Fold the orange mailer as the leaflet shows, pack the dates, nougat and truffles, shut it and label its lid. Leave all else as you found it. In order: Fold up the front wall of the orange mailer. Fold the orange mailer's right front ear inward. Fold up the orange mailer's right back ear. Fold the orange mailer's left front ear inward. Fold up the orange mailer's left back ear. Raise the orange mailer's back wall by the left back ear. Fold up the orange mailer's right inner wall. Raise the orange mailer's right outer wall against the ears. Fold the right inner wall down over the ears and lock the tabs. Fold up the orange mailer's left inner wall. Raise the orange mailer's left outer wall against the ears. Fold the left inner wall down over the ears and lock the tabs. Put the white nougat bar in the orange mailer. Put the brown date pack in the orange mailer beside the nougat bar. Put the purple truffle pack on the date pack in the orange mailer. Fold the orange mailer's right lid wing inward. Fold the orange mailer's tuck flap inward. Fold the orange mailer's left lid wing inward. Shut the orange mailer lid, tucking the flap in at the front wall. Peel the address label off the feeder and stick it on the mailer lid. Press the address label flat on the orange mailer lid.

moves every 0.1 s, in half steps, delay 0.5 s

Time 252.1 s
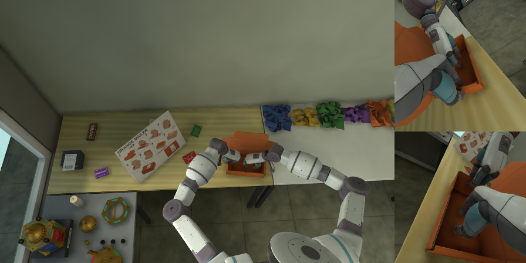C562 R582935424500600500403500526019t522529653i523582654m509554591e700862359 L547925425486599503401486490002t519461652i526432650m509446581e469866332

hold
hold
hold
hold
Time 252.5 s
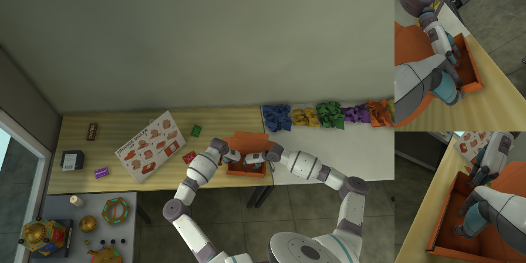C562 R582935424501600500403501526019t522529653i523582653m509554592e700862359 L547925425485599503402485490001t519460651i526431650m509445579e469865332

L497526500498502496500
L496528499498506489500
L496530499498508486500
L497530498498508486500
